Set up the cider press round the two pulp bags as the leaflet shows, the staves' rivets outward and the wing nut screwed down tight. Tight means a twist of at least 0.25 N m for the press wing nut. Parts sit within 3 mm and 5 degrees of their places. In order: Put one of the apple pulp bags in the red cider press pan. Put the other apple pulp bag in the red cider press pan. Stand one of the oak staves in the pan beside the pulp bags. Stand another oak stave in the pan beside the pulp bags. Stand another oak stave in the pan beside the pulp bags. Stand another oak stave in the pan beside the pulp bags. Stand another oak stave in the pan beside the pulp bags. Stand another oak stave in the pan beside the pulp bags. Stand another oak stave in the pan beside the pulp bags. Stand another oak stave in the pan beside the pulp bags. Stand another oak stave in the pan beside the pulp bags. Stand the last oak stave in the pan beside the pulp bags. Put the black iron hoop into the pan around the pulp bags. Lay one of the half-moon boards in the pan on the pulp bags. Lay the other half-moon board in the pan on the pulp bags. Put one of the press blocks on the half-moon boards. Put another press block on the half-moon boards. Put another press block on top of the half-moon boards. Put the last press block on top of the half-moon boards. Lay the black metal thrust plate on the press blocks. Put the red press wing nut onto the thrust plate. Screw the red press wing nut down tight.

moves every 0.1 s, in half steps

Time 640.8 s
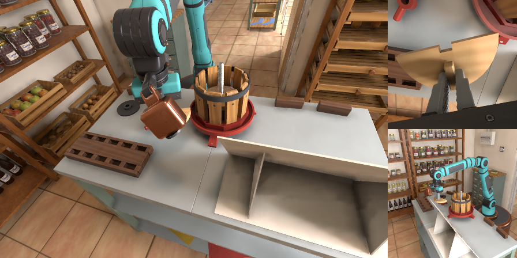C548 R470590343500600499599501515011

R507430588502416500500
R517432583502414500500
R527436581502412500500
R537438576500412500500
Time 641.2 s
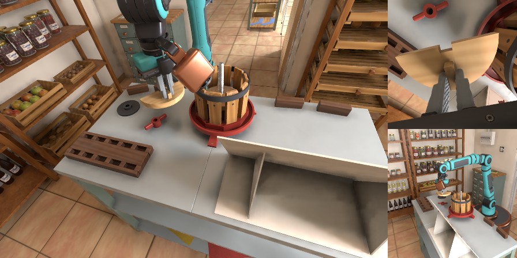C548 R472579357499600499579501562011

R544442573502410500500
R552446569500410500500
R558450567502408500500
R562452564502410498500
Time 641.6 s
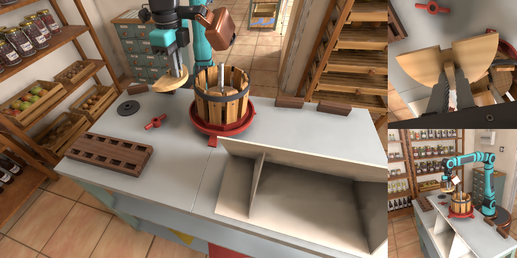C548 R481570369499600499536501593011

R566452560502408498500
R569456556502410500500
R573458556500410500500
R577462554500410500500
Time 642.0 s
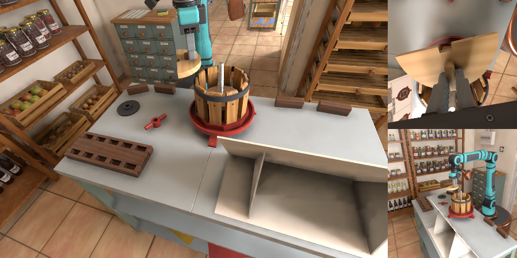C548 R492563378500600499484500599011

R577464552500408500500
R577470550502406500500
R579478547502406500500
R577492542502404500500
